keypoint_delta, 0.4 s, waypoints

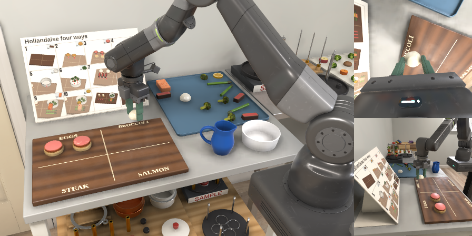R -126 621 960, 1 100 0, 67 0 -74, 44. Base. Camera 696, 1 55 83, 100 -3 0

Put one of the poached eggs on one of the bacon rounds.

R382503417502499496496500503 B500500500
